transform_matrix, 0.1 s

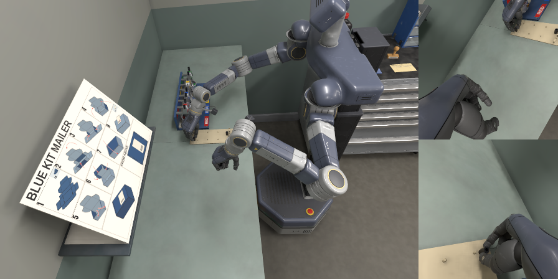R 608 44 27, 0 0 -100, 63 78 0, 1, tips 15 35 125, 16 59 126, 7 44 70, -10 40 62, -21 40 55. L 419 373 241, -24 11 -96, -88 40 26, 12, tips 15 -27 124, 15 -65 125, 7 -43 74, -10 -40 66, -22 -39 60. Base. Camera 408 928 1074, 9 -64 -77, -100 -3 -9
right matrix: -0.776 0.631 0.001 0.608 0.631 0.776 0.000 0.044 -0.001 0.001 -1.000 0.027; gripper: 0.001; thumb: 0.015 0.035 0.125; index: 0.016 0.059 0.126; middle: 0.007 0.044 0.070; ring: -0.010 0.040 0.062; little: -0.021 0.040 0.055
left matrix: -0.416 -0.877 -0.240 0.419 -0.909 0.402 0.107 0.373 0.003 0.263 -0.965 0.241; gripper: 0.012; thumb: 0.015 -0.027 0.124; index: 0.015 -0.065 0.125; middle: 0.007 -0.043 0.074; ring: -0.010 -0.040 0.066; little: -0.022 -0.039 0.060
base: 0.000 0.000 0.000

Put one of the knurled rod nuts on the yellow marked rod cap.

right gripper: 0.000; thumb: 0.015 0.043 0.123; index: 0.017 0.051 0.123; middle: 0.007 0.044 0.068; ring: -0.009 0.040 0.060; little: -0.020 0.040 0.055
left matrix: -0.416 -0.877 -0.240 0.419 -0.909 0.402 0.108 0.373 0.002 0.264 -0.965 0.241; index: 0.015 -0.066 0.125; middle: 0.006 -0.043 0.074; little: -0.021 -0.039 0.060
